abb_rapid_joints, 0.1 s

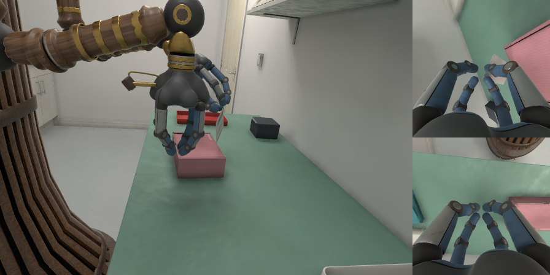R joints 10 -3 -2 111 0 -109 -58, 503 -302 1028, 0 0 -100, 64 77 0, 16, tips 0 -18 179, 18 0 179, 0 18 179, -18 0 179. L joints -39 -2 7 106 1 -54 44, 636 -101 1093, 65 -41 -65, -76 -35 -54, 27, tips 0 23 179, 24 0 178, 0 -23 179, -24 0 179. Torso joints 690. Base. Camera 483 -849 1266, 15 92 -36, 99 -12 9
T_ROB_R: MoveAbsJ [9.9,-2.8,-1.8,111.5,-0.2,-108.6,-58.1], vmax, fine, tool0;
T_ROB_R: g_MoveTo 15.8;
T_ROB_R: Set_thumb [0.0,-17.8,179.1];
T_ROB_R: Set_index [18.0,-0.3,178.8];
T_ROB_R: Set_middle [-0.2,17.5,178.6];
T_ROB_R: Set_ring [-18.3,0.2,179.0];
T_ROB_L: MoveAbsJ [-38.8,-2.3,7.1,106.0,0.5,-53.8,44.4], vmax, fine, tool0;
T_ROB_L: g_MoveTo 27.1;
T_ROB_L: Set_thumb [0.0,23.4,179.1];
T_ROB_L: Set_index [23.5,0.1,178.5];
T_ROB_L: Set_middle [0.1,-23.3,178.7];
T_ROB_L: Set_ring [-23.8,-0.5,178.8];
Set_torso [690.2];
Set_base [0.0,0.0,0.0];

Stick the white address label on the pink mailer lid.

T_ROB_R: g_MoveTo 16.1;
T_ROB_R: Set_index [18.2,-0.2,178.8];
T_ROB_R: Set_middle [-0.1,18.6,179.2];
T_ROB_R: Set_ring [-17.9,-0.4,179.2];
T_ROB_L: MoveAbsJ [-38.6,-1.8,7.3,105.3,1.9,-53.5,42.7], vmax, fine, tool0;
T_ROB_L: g_MoveTo 27.6;
T_ROB_L: Set_thumb [0.0,23.3,179.1];
T_ROB_L: Set_index [24.1,-0.4,178.5];
T_ROB_L: Set_middle [0.1,-23.3,178.9];
T_ROB_L: Set_ring [-23.8,-0.5,179.8];
